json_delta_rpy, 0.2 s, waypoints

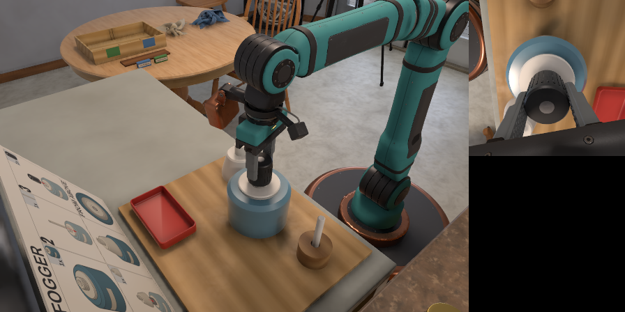R 625 -222 165, 0 0 -100, 100 -7 0, 49. Camera 1109 20 635, -65 -41 -63, -53 85 -1

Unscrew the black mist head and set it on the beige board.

{"arm": {"position": {"x": -0.1, "y": 0.0, "z": 0.4}, "rotation": {"roll": 0.1, "pitch": 0.0, "yaw": 33.0}, "grip": 0.36}}
